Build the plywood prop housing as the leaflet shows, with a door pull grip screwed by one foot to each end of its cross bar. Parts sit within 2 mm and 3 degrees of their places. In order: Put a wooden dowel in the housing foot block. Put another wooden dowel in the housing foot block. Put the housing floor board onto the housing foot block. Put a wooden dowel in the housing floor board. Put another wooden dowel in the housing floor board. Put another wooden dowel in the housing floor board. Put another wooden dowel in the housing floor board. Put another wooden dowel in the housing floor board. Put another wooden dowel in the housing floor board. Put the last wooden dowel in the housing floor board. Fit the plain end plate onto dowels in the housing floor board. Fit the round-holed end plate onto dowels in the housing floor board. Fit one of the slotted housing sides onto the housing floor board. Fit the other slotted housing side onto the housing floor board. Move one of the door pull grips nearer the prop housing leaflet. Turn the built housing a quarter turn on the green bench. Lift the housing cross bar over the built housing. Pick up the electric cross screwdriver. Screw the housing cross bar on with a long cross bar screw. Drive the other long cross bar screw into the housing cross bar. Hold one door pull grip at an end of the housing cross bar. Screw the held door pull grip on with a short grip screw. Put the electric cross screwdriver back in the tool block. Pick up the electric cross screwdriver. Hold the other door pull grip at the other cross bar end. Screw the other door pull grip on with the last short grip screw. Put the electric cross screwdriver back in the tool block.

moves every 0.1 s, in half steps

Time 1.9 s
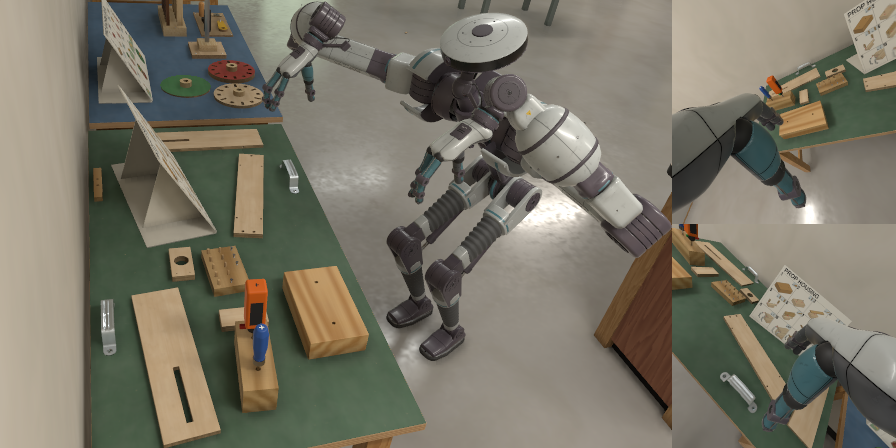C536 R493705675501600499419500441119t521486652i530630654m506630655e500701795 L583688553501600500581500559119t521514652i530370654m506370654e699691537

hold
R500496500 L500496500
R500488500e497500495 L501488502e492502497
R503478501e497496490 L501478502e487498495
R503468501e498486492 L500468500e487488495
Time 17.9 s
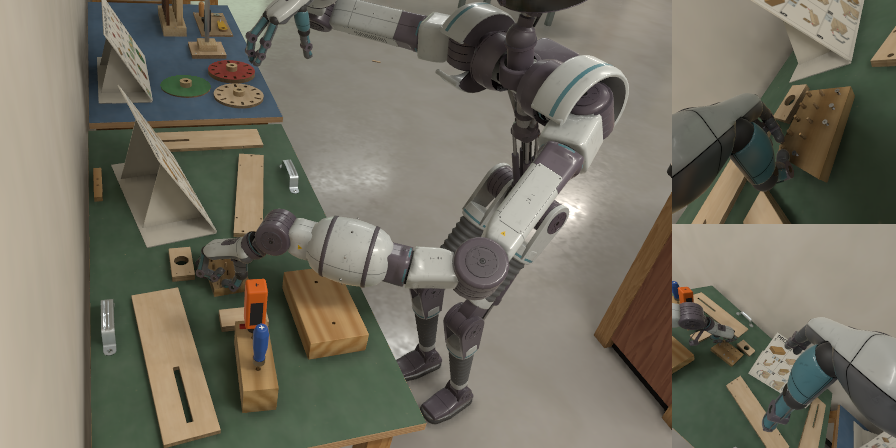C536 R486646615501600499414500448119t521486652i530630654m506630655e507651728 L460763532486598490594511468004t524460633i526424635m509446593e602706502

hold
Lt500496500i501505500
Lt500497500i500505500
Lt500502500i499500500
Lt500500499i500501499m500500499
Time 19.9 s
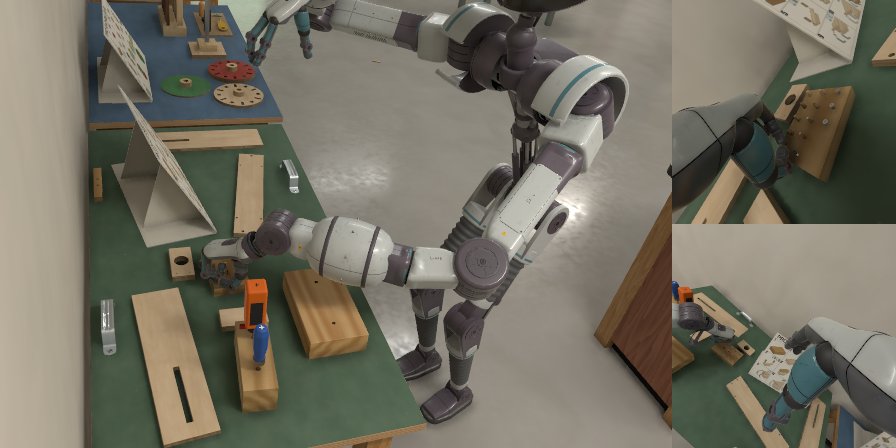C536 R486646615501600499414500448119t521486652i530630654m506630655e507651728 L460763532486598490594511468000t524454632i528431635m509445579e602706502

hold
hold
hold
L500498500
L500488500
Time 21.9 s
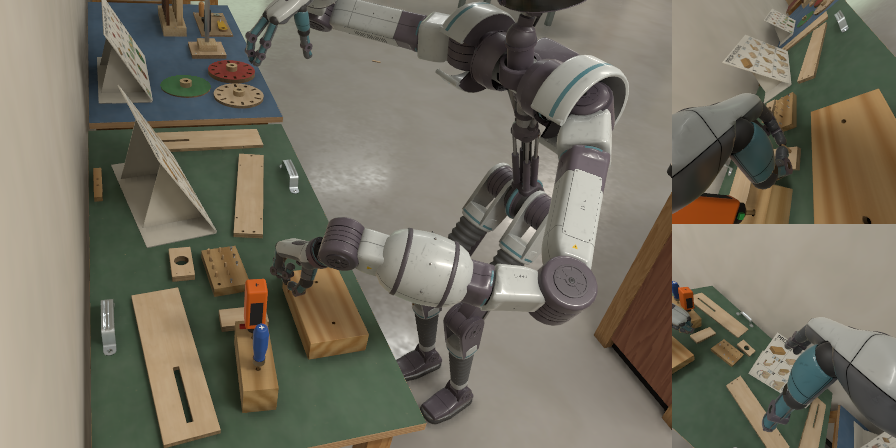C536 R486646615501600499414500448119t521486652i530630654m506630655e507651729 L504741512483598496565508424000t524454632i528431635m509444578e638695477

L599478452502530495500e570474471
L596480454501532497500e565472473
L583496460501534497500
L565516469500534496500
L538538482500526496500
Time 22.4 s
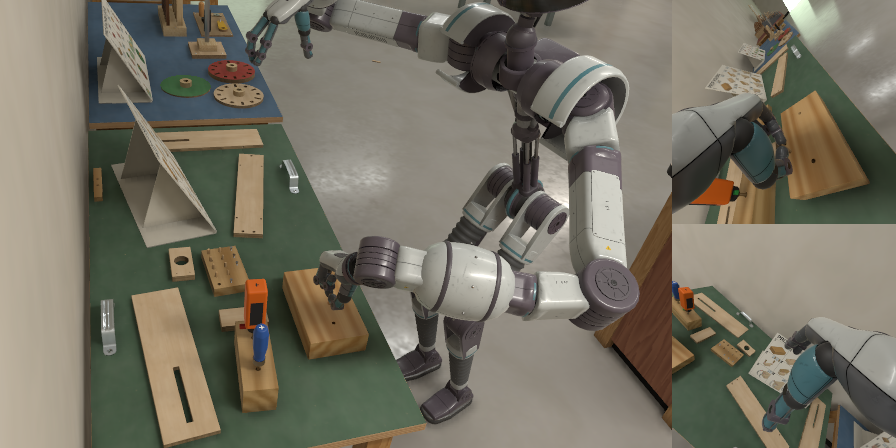C536 R486646615501600499414500448119t521486652i530630654m506630655e507651728 L526739502483599500541507409000t524454632i528431635m509444578e653690472

L514548493500514496500
L504542498
L500526500499502498500
L501514497
L502508499
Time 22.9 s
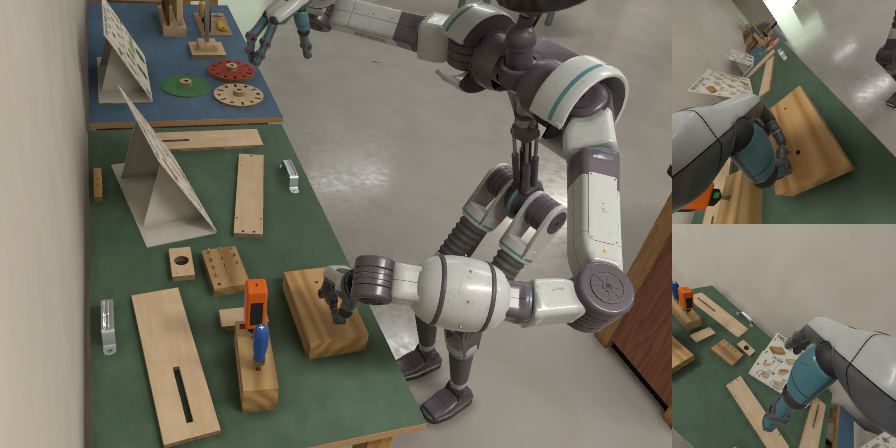C536 R486646615501600499414500448119t521486652i530630654m506630655e507651728 L528747501485599501535507407000t524454632i528431635m509444578e652693473

L500504500
hold
hold
hold
hold
L504508503
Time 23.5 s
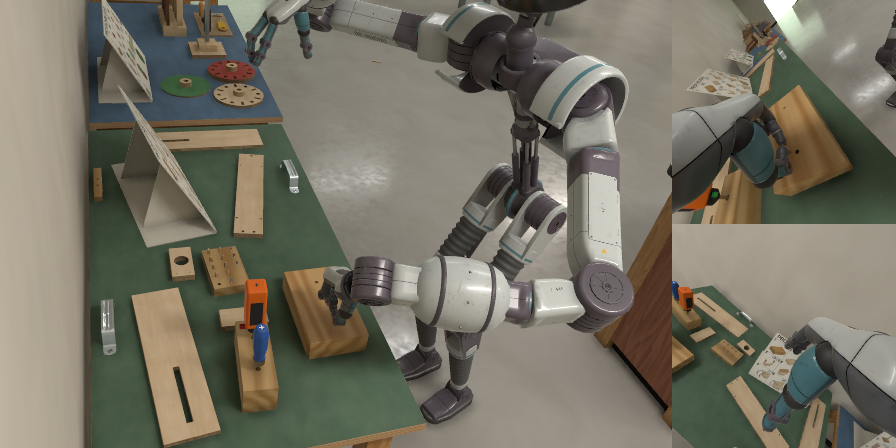C536 R486646615501600499414500448119t521486652i530630654m506630655e507651728 L528748501485599501535506407000t524454632i528431635m509444578e652693473

L504514505
L504514505
L501508502501500502500
L503506501
L503506501
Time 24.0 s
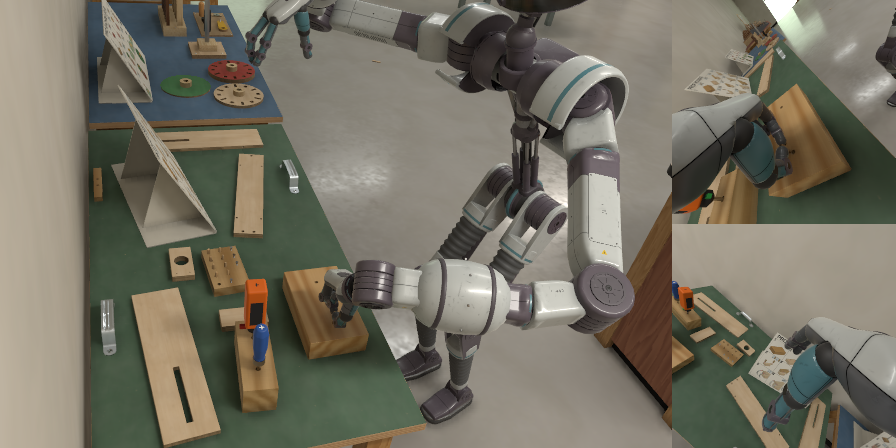C536 R486646615501600499414500448119t521486652i530630654m506630655e507651728 L529750502484599501535507407000t524454632i528431635m509444578e653695473

hold
hold
hold
L501502502
L502506504
L501508502
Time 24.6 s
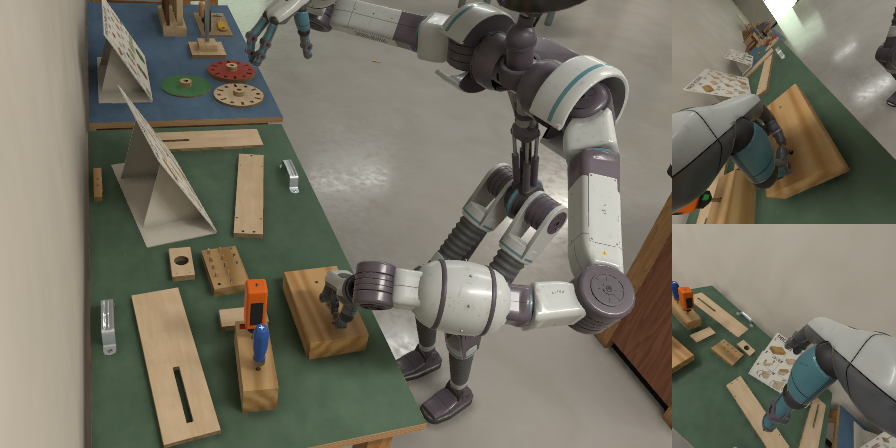C536 R486646615501600499414500448119t521486652i530630654m506630655e507651728 L529751502484599501535507407000t524454632i528431635m509444578e654695474

L500508500
L500508500
L500506500
L501504502
L501504502
hold
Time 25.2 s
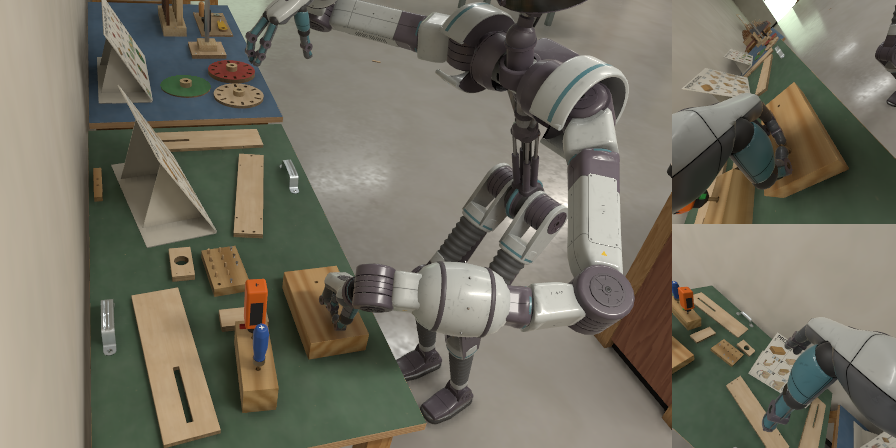C536 R486646615501600499414500448119t521486652i530630654m506630655e507651728 L529753502484599502535507407000t524455632i528432635m509444578e654696474

hold
L501506502
L501508502
L501510502
L501512502
L501514502
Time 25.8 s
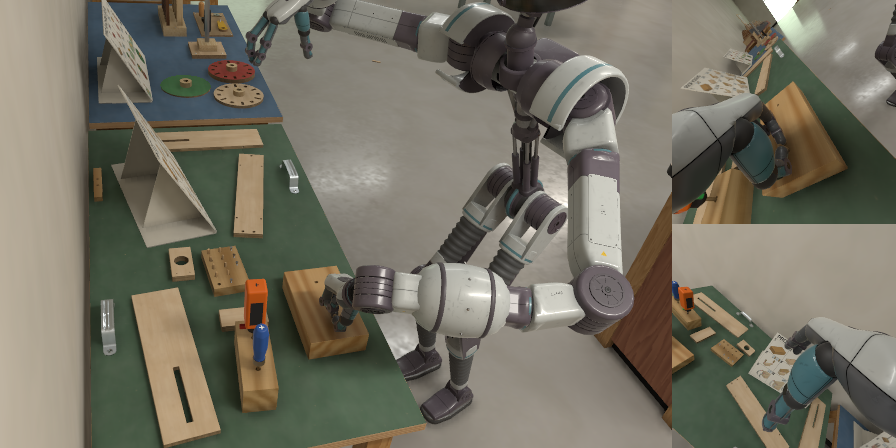C536 R486646615501600499414500448119t521486652i530630654m506630655e507651728 L529754502484599502535507407000t524454632i528432635m509444578e654696474

L498512501
hold
L498506501
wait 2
L498500501
L498496501e498490496
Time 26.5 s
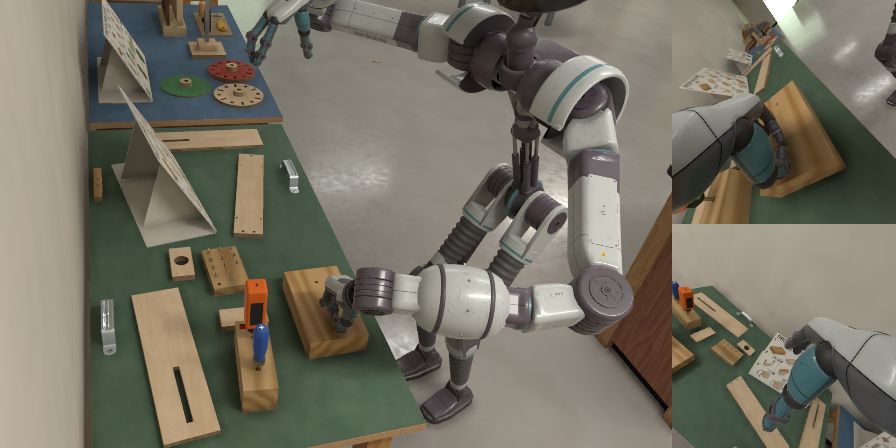C536 R486646615501600499414500448119t521486652i530630654m506630655e507651728 L529755502484599502535507407000t524455632i528432635m509444578e654697474

L498494501
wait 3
Lt501496499i500503498
Lt500499499i500501499
Lt500500499i500499500
L500498500501500497500t500501499
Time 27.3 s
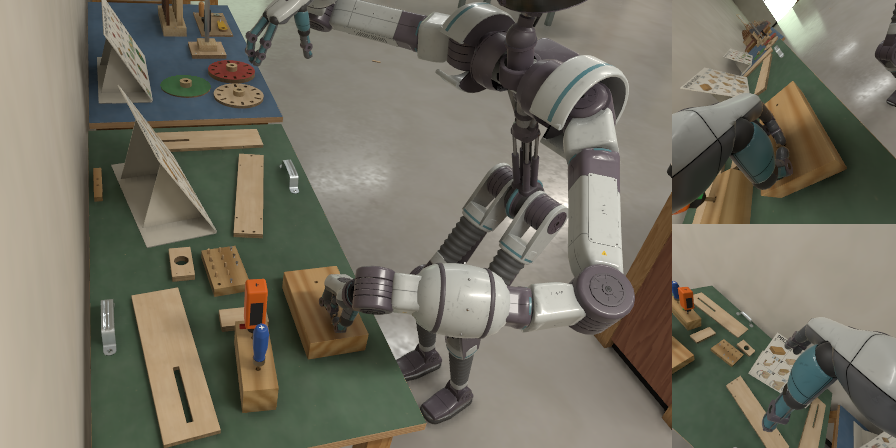C536 R486646615501600499414500448119t521486652i530630654m506630655e507651728 L529754502484599502535507407000t524456633i528431635m509444578e654695474

L500494500505500493500i500499500
L499488498509500487500t500501500i500499500
L499484498510502484500t500503500i500497500
L499484498510502484500i500497500
L499490498t500502500i499496500m500501504
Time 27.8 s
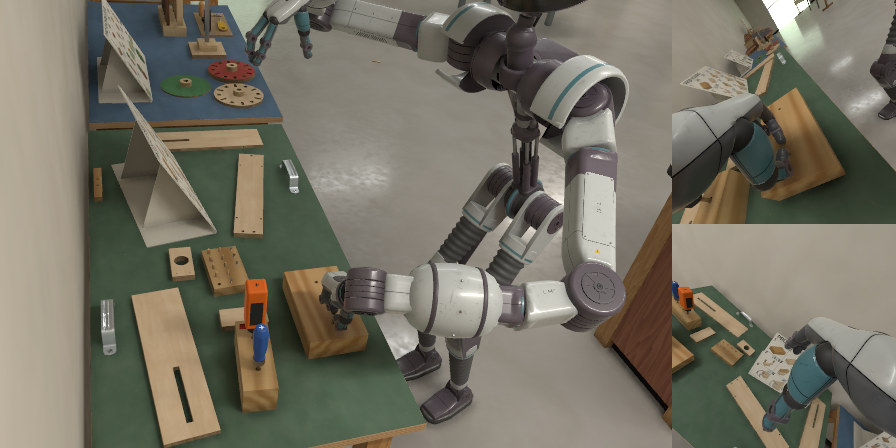C536 R486646615501600499414500448119t521486652i530630654m506630655e507651728 L530751502494599509535510407002t524459633i528428635m509444578e649695474

L499496498502500495500t500500501m500501508
Lm500501511
Lt500497500i500502500m500500511
Lt500494500i501505500
hold
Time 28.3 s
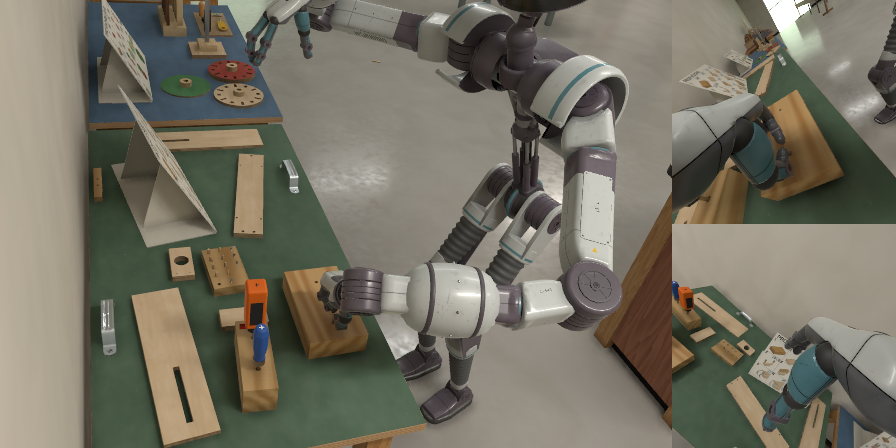C536 R486646615501600499414500448119t521486652i530630654m506630655e507651728 L530750502497599509535510407000t524457633i527428635m509446592e647694474

Lt500496500i501505500
Lt500497500i500505500
Lt500501500i499500500
L500502500t500497498i500503498m500500498
L500510500t501492495i502507495m500501496
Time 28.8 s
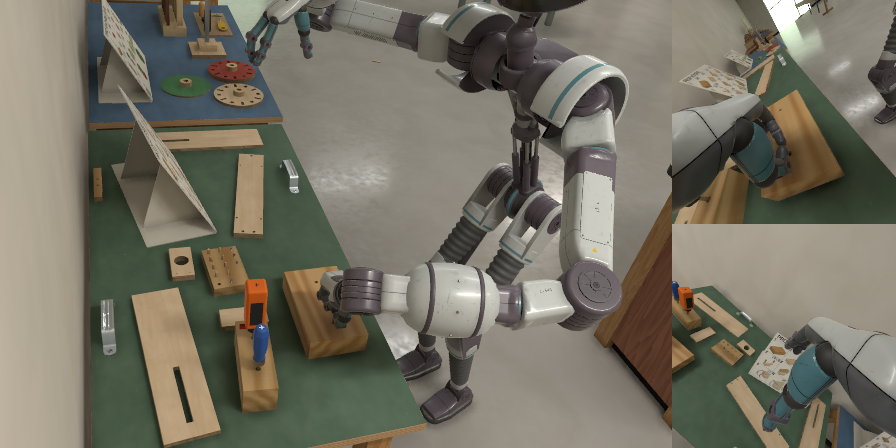C536 R486646615501600499414500448119t521486652i530630654m506630655e507651728 L530750502497599509535510407000t524453633i527432635m509445592e647694474

L500518500t502487494i503512494
L500524500i502512494m500500496
L503530501m500500496
L503534501m500500496
L500538500m500500496
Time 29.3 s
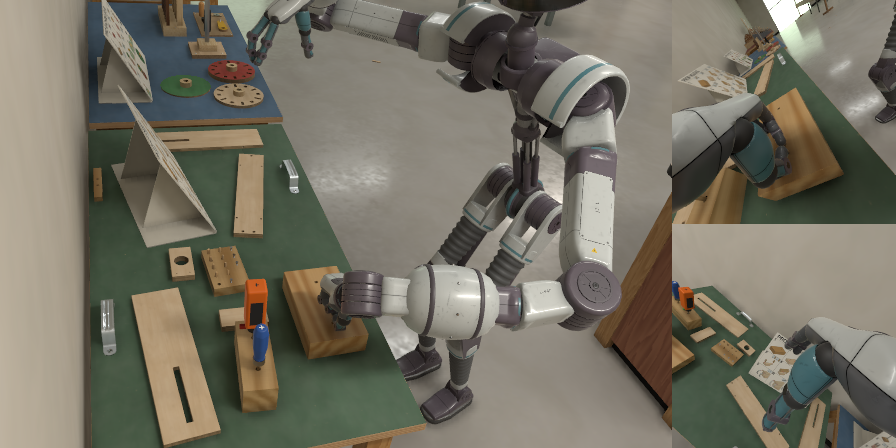C536 R487646615501600499414500448119t521486652i530630654m506630655e507651728 L530753502496599509535510407000t524454633i527432635m509446586e647695475

L500544500t502489495i502510495m500500496
L499548498
L501552497m500500497
L502554499
Lm500499498
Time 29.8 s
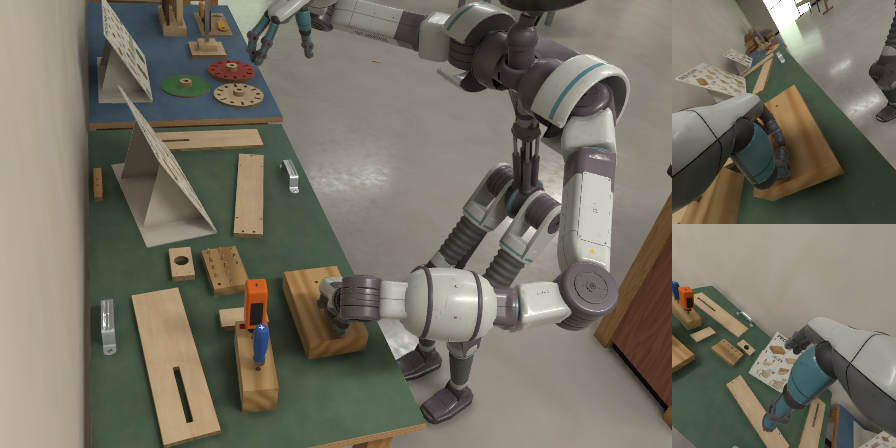C536 R487646616501600499414500448119t521486652i530630654m506630655e507651729 L529756502496599509535510407000t523456633i528433630m509446581e647697476

L503544496
hold
hold
L503522496t502489496i501507500
L503500496t500496499i500503500e506492495
L503474496t500500499i500500499
